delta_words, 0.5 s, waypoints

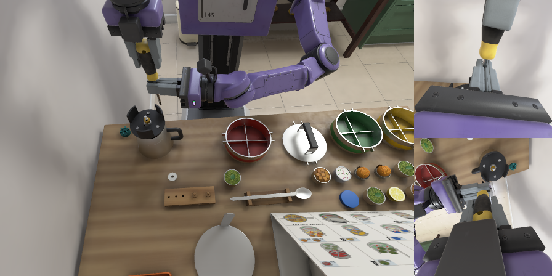R -126 334 388, 1 100 0, -100 0 5, 33. L -132 416 388, -100 0 5, 5 -1 100, 5. Base. Camera 674, 1 87 50, 100 -1 0

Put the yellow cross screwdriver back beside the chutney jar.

R near 5 tipnear 2 open 17 L away 1 tipaway 4 close 5 B500500500
